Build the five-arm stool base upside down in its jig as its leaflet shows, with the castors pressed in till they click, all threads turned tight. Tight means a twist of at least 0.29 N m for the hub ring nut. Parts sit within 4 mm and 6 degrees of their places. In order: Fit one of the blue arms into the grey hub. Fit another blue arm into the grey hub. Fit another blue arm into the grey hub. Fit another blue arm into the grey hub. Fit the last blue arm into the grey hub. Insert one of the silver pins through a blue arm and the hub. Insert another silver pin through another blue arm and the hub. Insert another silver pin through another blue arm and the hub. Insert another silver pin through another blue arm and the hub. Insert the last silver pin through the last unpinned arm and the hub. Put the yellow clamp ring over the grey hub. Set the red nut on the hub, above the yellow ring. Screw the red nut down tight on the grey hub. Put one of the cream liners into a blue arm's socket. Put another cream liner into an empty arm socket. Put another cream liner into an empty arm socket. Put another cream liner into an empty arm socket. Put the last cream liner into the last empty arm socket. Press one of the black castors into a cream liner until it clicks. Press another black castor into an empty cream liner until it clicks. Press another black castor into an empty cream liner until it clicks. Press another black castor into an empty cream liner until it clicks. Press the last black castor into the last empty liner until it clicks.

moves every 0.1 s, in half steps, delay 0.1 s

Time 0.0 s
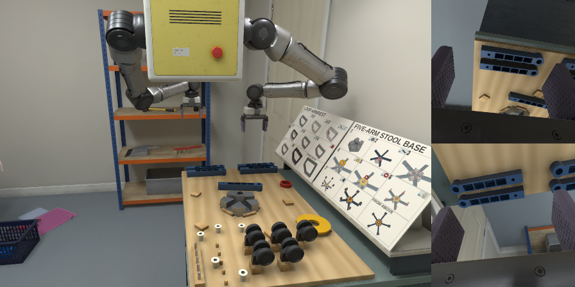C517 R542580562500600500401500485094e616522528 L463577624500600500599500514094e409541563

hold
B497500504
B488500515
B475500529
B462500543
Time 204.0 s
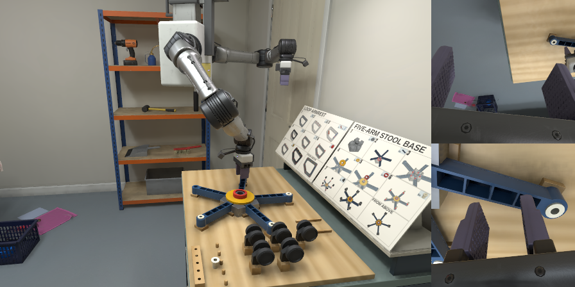C517 R526625525500600500468500595036e496536462 L584529603500600500480500402094e572497683

R474498390
R475500391e444448453
R475502391e447450461
R473504393e446454467
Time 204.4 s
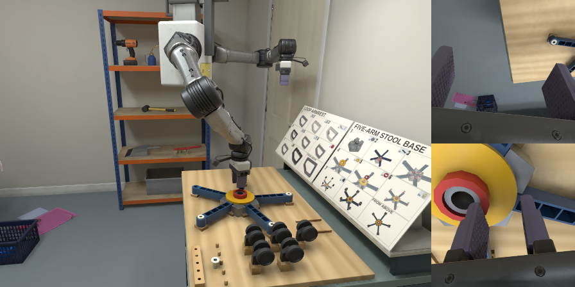C517 R520625501500600500468500595036e484525451 L584529603500600500480500402094e571497683

R472504391e449458472
R475504391
R475506391
R473506393
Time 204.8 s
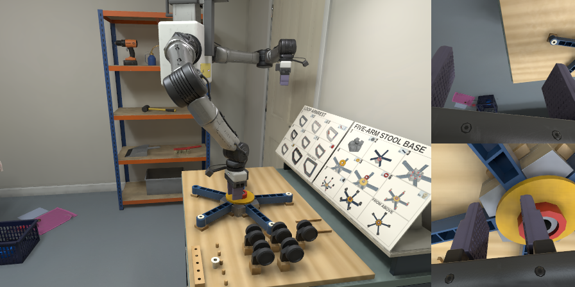C517 R514626477500600500468500595036e473517446 L584529603500600500480500402094e572497683

R473506393
R475506391
R475506391
R473508393
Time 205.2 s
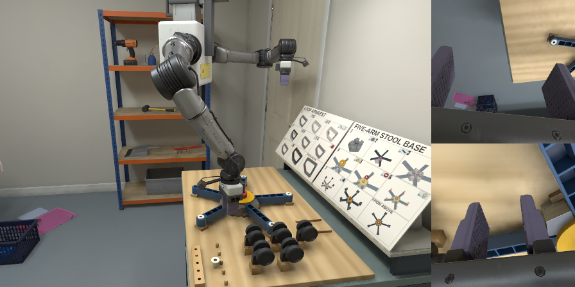C517 R509627453500600500468500595036e466512444 L584529603500600500480500402094e572497683

R473508393
R475508391e500498500
R476508393
R476508393
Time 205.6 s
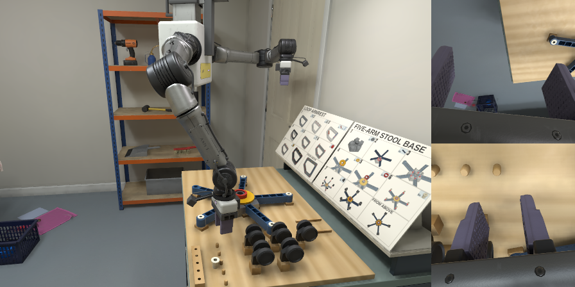C517 R503629430500600500468500595036e465512444 L584529603500600500480500402094e571497683

R474510404
R479512420
R489516447
R495518479
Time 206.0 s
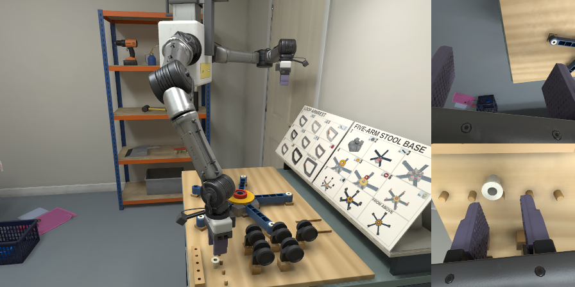C517 R499632412500600500468500595036e466518446 L584529603500600500480500402094e571497683

R498516497
hold
R500502500
hold
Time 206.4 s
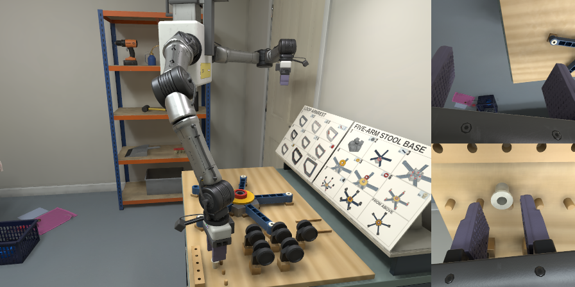C517 R498634412500600500468500595036e467520447 L584529603500600500480500402094e571497683

hold
hold
R500512500
R502522499
R501526502
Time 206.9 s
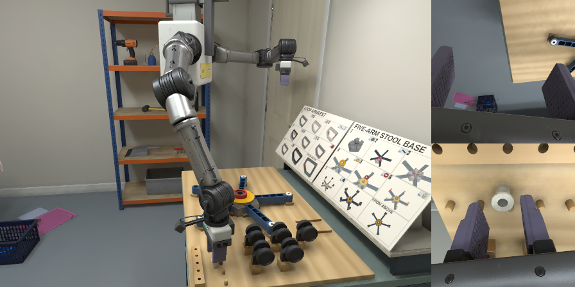C517 R498636412500600500468500595036e468523448 L584529603500600500480500402094e572497683

R500522500
R499514498
hold
hold
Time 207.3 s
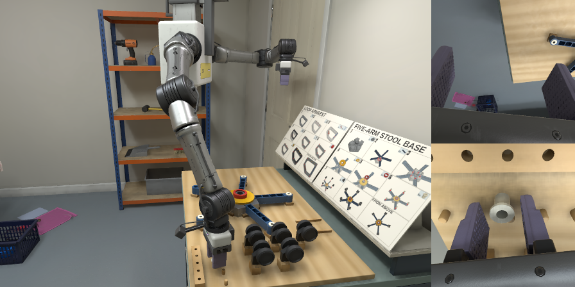C517 R498639412500600500468500595036e469526449 L584529603500600500480500402094e571497683

hold
hold
R500500500500500500464
hold
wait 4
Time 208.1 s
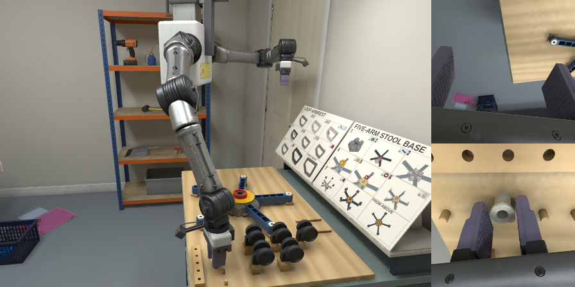C517 R498639412500600500468500595023e469526449 L584529603500600500480500402094e571497683

hold
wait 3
R501498502
R499484503
R498468508
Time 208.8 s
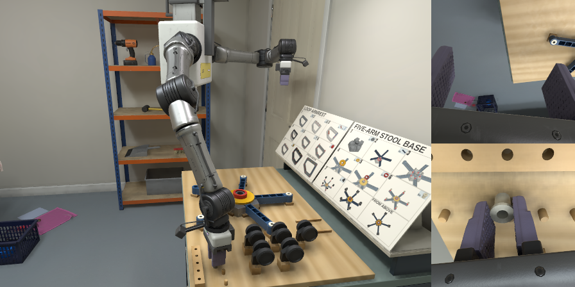C517 R499638412500600500468500595022e469525448 L584529603500600500480500402094e571497683

R493452529499500503500
R488446561499500506500e470418474
R483452586498500508500
R481466600500500510500
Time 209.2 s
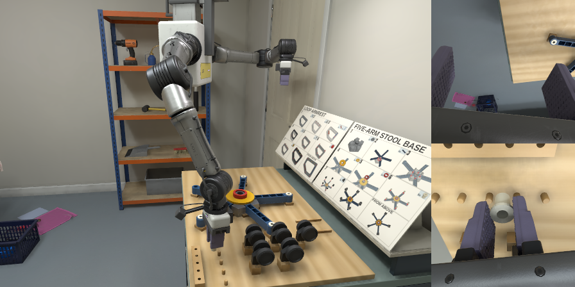C517 R496627424497600498468501595022e463510443 L584529603500600500480500402094e572497683

R478478607500500510500
R479486608497500509500
R479490608497500509500
R479492608497500509500
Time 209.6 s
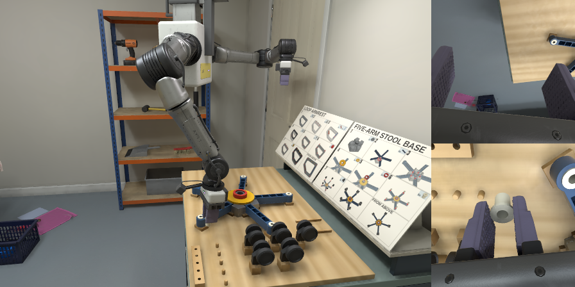C517 R492624447490599496468500595022e458506443 L584529603500600500480500402094e572497683

R479496608497500509500
R479500608498500508500
R481500607500502510500e529522504
R481500607498502511500
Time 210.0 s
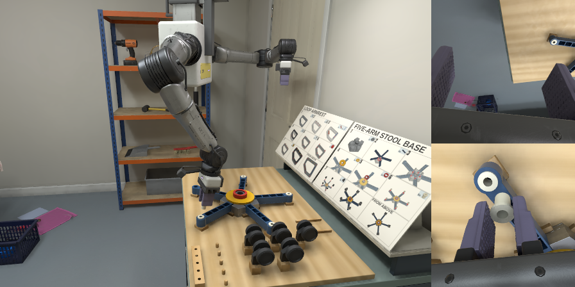C517 R487623471483598494468500595022e461509443 L584529603500600500480500402094e572497683

R481500607497500509500
R478502609497500509500
R476502608497500509500
R479502608497500509500
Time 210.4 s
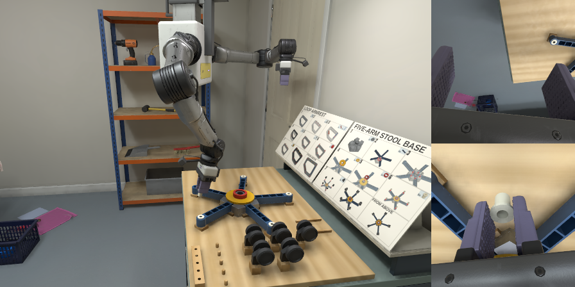C517 R483623494476597491468500595022e470520446 L584529603500600500480500402094e572497683

R479502608498500511500e556564532
R481502604498500511500e556566540
R485506588498500508500e547560541
R486510568499500506500
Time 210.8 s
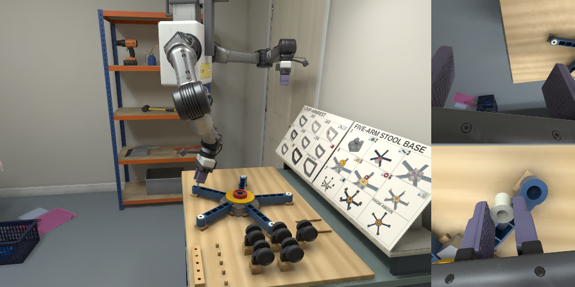C517 R479624516469595490468500595022e481534455 L584529603500600500480500402094e572497683

R491514537
R498518511
hold
hold
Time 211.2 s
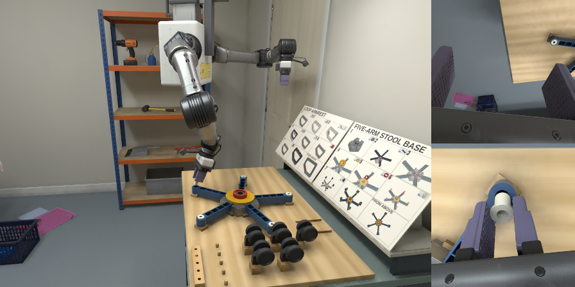C517 R477627521468594489468500595022e484538458 L584529603500600500480500402094e572497683

R500500500
hold
R500502500
R500510500
R499518498
R500514500501500494500
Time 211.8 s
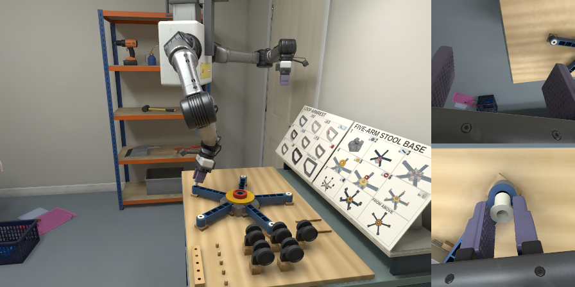C517 R477628521468594489468500595022e484539459 L584529603500600500480500402094e572497683

R502504499504500488500
R499500498509500477500
R496502498511500466500
R494506499511500466500
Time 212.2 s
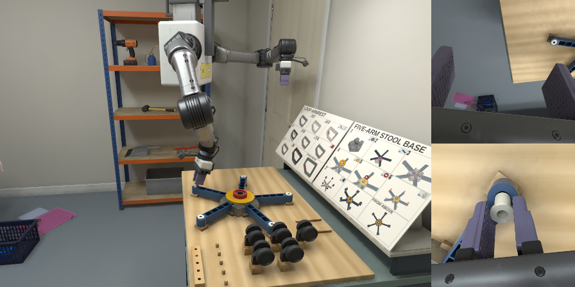C517 R478630521480598493468500595022e477538456 L584529603500600500480500402094e571497683

R494510499511500471500
R497516499508500480500
R496520498503500491500
R498514501502500496500
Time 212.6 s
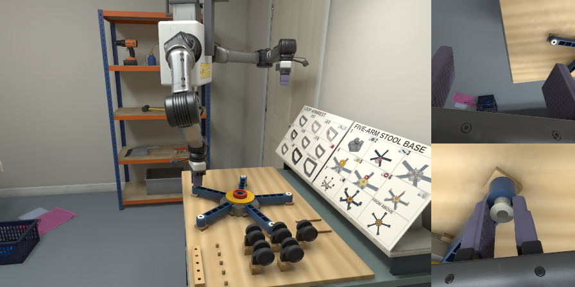C517 R476632520499600500468500595022e471538455 L584529603500600500480500402094e572497683

hold
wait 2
R500500500500500500540
hold
hold
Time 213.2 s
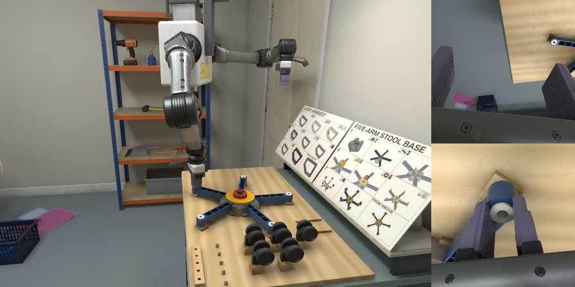C517 R476634520500600501468499595022e471538455 L584529603500600500480500402094e572497683

hold
hold
hold
hold
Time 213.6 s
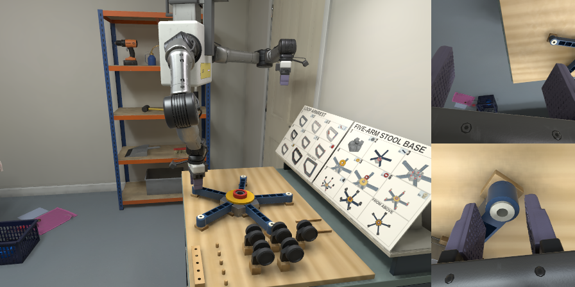C517 R476634520500600501468499595053e471538455 L584529603500600500480500402094e572497683

hold
R500498500
R504488495
R509478484e504478488
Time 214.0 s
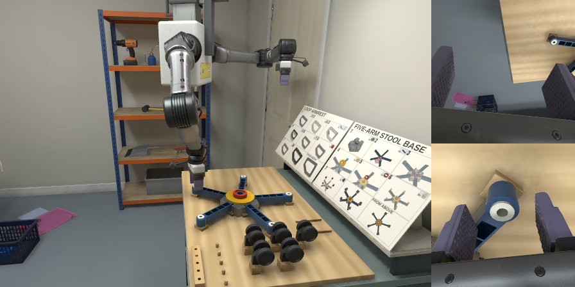C517 R476633520500600501468499595062e470537455 L584529603500600500480500402094e572497683

R525474454498502501500
R542476426498504501500
R549480409498506501500
R550482403500506500500
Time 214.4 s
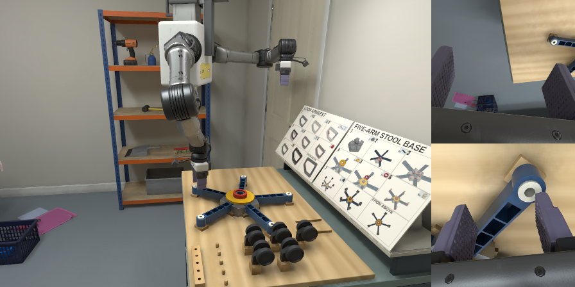C517 R483628509499600500470500595062e469526449 L584529603500600500480500402094e572497683

R553482404500506500500
R553484404498506501500
R553486404
R552486402501504502500
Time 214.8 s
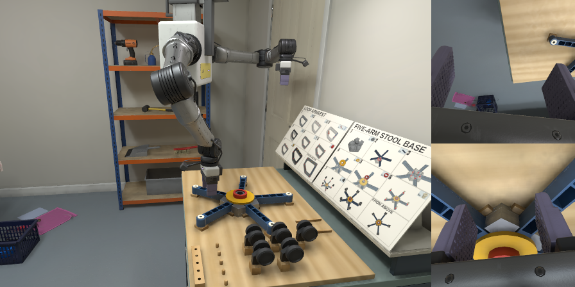C517 R494624488499600499474500597062e465514444 L584529603500600500480500402094e572497683

R552486402501506502500e502464492
R554488401498506501500
R555488403498506501500
R551488405498506501500
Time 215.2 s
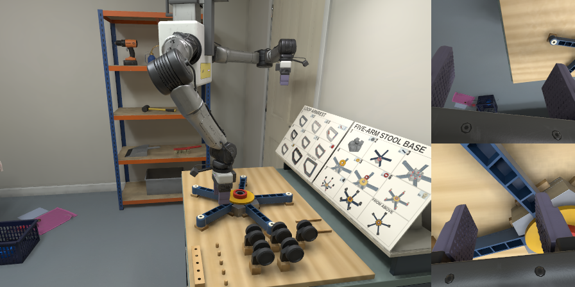C517 R506622466498600500478500598062e466508443 L584529603500600500480500402094e571497683

R552488402498504501500
R552488402498504501500
R553490404500506500500
R551492408501506502500
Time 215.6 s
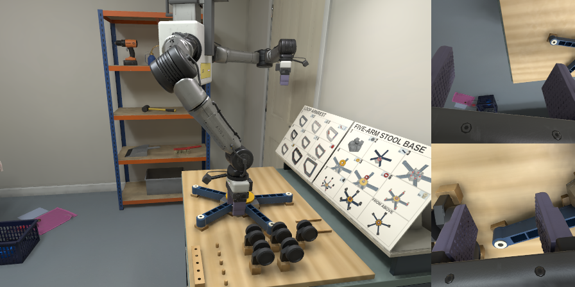C517 R517619445497600499482500598062e470508443 L584529603500600500480500402094e572497683

R544496419
R535500438498502501500
R518510466
R505518489
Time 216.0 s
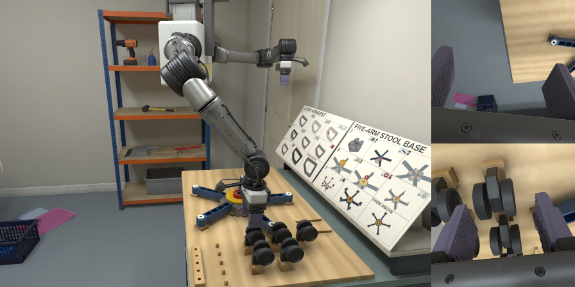C517 R526618429496600500485500599062e476511445 L584529603500600500480500402094e571497683

R499514498
hold
hold
hold
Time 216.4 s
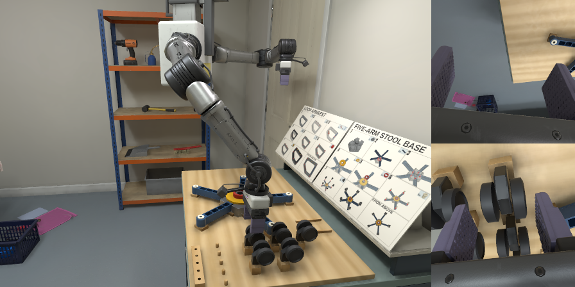C517 R526621428496600499485500599062e477513445 L584529603500600500480500402094e572497683

R498512501500502500500
R498524501
R498538501e524522510
R500546500
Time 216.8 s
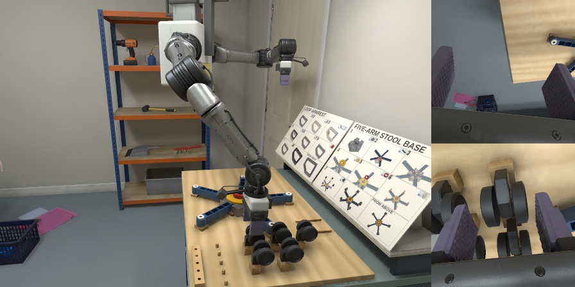C517 R526624428496600500485500599062e479515447 L584529603500600500480500402094e572497683

R500550500
R497550499
R497540499
R498528501
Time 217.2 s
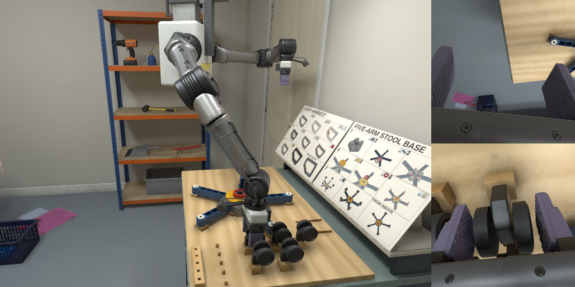C517 R525635428496600500485500599062e484524450 L584529603500600500480500402094e572497683

R500516500
hold
hold
hold
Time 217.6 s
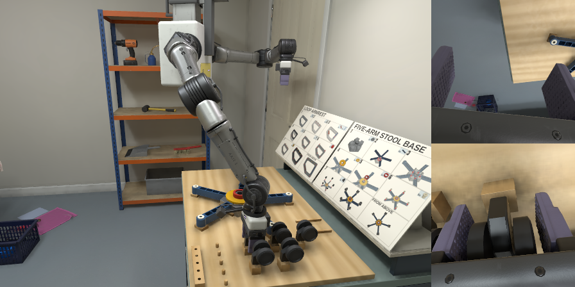C517 R525638428496600499485500599062e485525451 L584529603500600500480500402094e572497683

hold
hold
R499500498
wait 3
R502500499500500500460
R502500499500500500460
R500500500500500500460
R498500501500500500460
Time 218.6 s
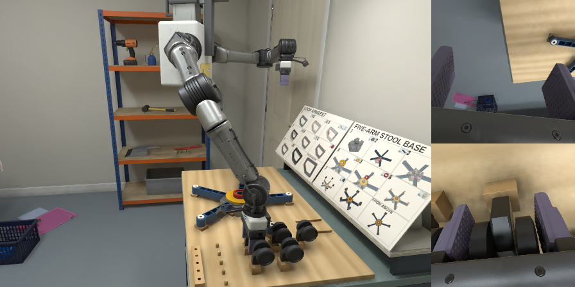C517 R525638428496600499486500599052e484526452 L584529603500600500480500402094e572497683

R500500500500500500490
R500500500500500500490
R500500500500500500490
hold
R500490500
R500476500
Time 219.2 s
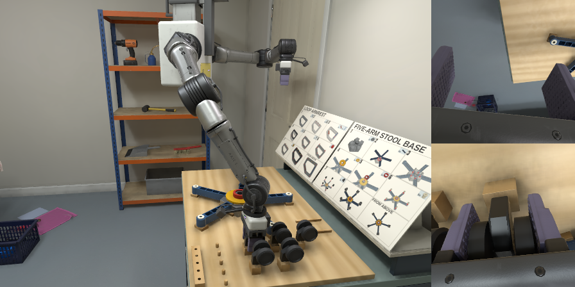C517 R525637428496600499485500599050e484525451 L584529603500600500480500402094e572497683

R500454500
R500430500
R493414512500490500500
R484412533502474499500e447426471
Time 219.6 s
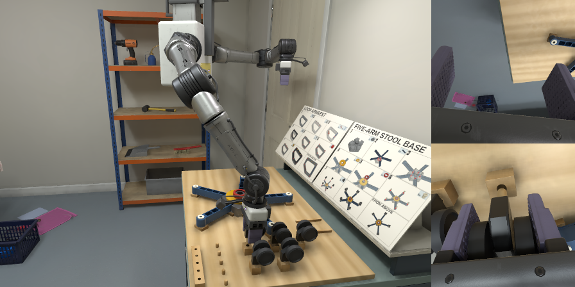C517 R525626428496600499485500599050e477514446 L584529603500600500480500402094e571497683

R469434557502456499500
R456470578500440500500
R449496592500430500500
R447506596503426501500
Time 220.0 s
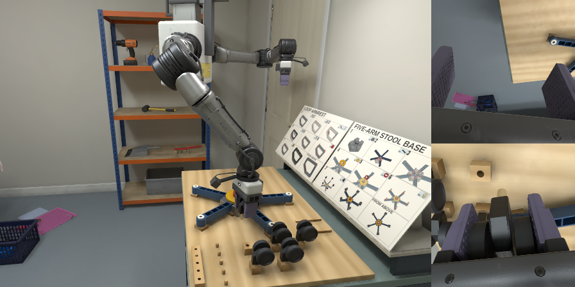C517 R518614442497600497450501587050e466504442 L584529603500600500480500402094e572497683

R447508594503426501500
R447508594502428499500
R447508594502428499500
R447508594503428501500
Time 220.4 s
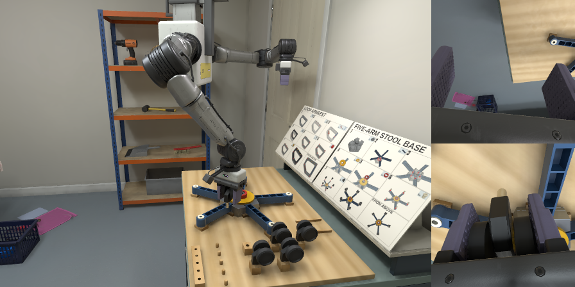C517 R506616463499600497412501547050e462505442 L584529603500600500480500402094e572497683

R447508594501428502500
R447506594502428499500
R447506594502426499500
R447508594501426502500
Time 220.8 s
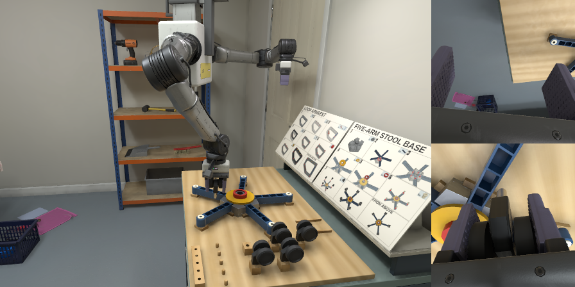C517 R495617483501600498400501494050e463509443 L584529603500600500480500402094e572497683

R450508594501428502500
R449508592503428501500e523550516
R446508592503428501500e521558520
R446508592501428502500e524566525
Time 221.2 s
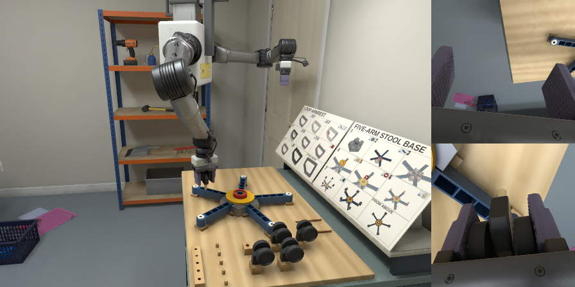C517 R483619503501600500419500442050e468519446 L584529603500600500480500402094e572497683

R453510585500436500500e522568529
R463516566501450502500
R475520541501468502500
R492520517
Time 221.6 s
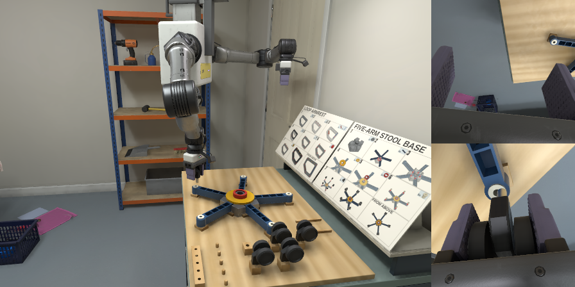C517 R474622520500600500451500413050e473532452 L584529603500600500480500402094e572497683

R498516504500498500500
hold
hold
hold
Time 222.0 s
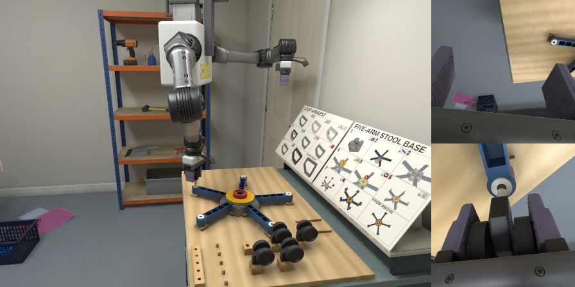C517 R473625521500600500454500411050e474534453 L584529603500600500480500402094e572497683

R502506499500498500500
R500512500502498499500
R500516500
R499516498
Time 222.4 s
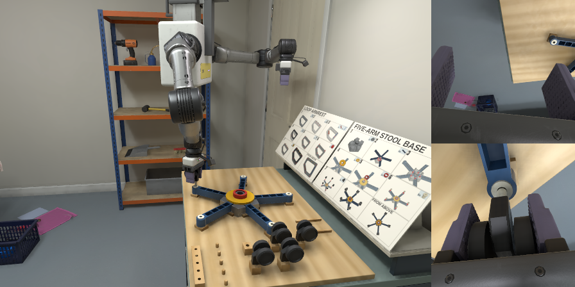C517 R474627521501600501454501411050e474534453 L584529603500600500480500402094e572497683

R500514500
R500512500
hold
R500502500
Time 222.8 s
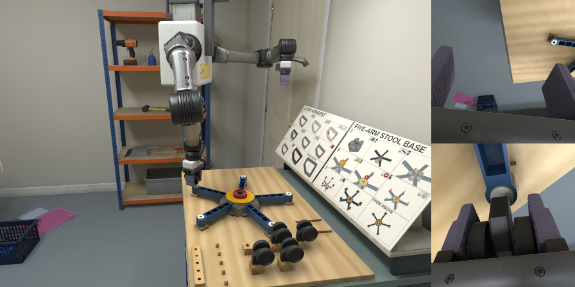C517 R473630521501600501454501411050e475536454 L584529603500600500480500402094e572497683

hold
hold
R500506500
R500514500
R500520500
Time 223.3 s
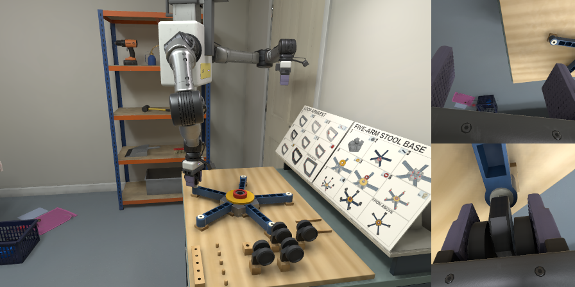C517 R473631521501600501454501411050e475537455 L584529603500600500480500402094e572497683

R500522500
R500524500
R502528499
hold
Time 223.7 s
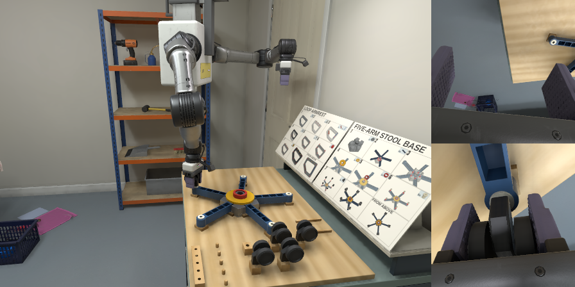C517 R473632521501600501454501411050e475538456 L584529603500600500480500402094e572497683

R502526499
R502510499
R502494499
R502492499
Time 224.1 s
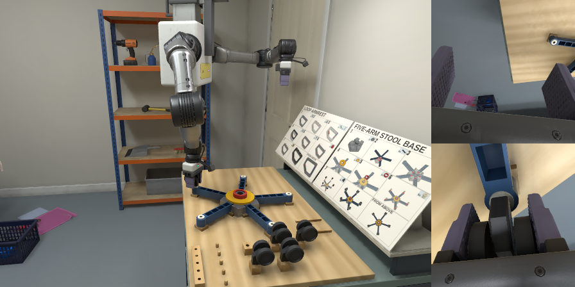C517 R473632521500600501454501411049e475537455 L584529603500600500480500402094e572497683

R502492499
hold
hold
R502494499500500500513
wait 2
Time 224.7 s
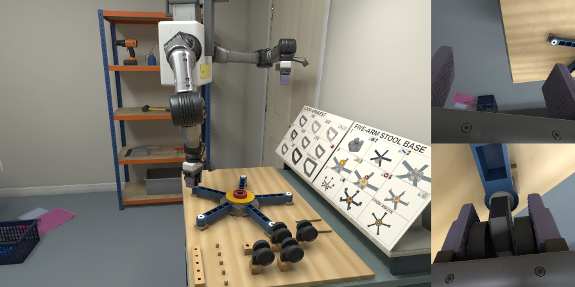C517 R473632521500600501454501411049e475537455 L584529603500600500480500402094e572497683

hold
hold
hold
R497498499
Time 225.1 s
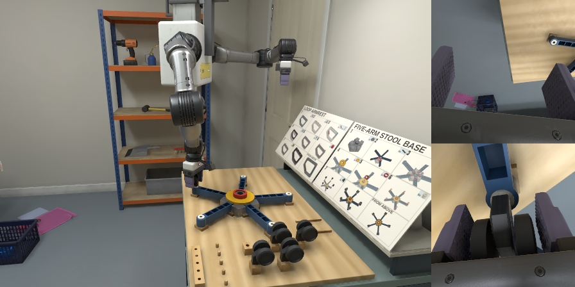C517 R474631521500600501454501411062e475537455 L584529603500600500480500402094e572497683

R497488499
R499470498
R502442499
R504422495500504500500
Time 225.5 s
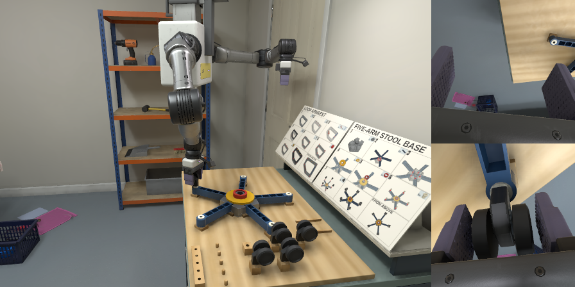C517 R474624521500600501454501411062e473533452 L584529603500600500480500402094e572497683

R521422474499520498500
R541434450499540498500
R556454433500554500500
R562472424500560500500
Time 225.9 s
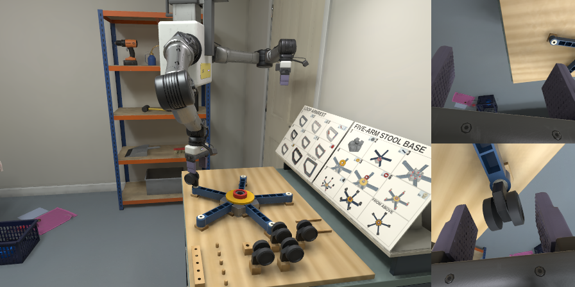C517 R481610512501600500433501426062e465518446 L584529603500600500480500402094e572497683

R567486421499564498500
R568492418499566498500
R568496418500566500500
R568500418498564501500
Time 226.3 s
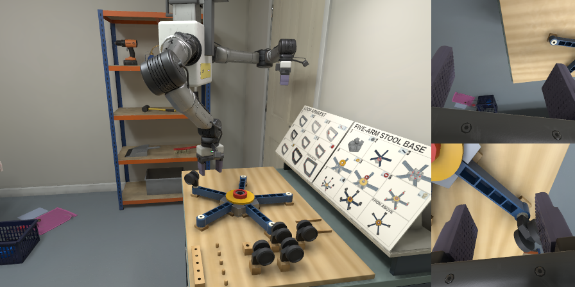C517 R496608494501600500406501467062e460508443 L584529603500600500480500402094e572497683

R566504419497564499500
R567506421499566498500e512486497
R566506419499566498500
R568506418498564501500
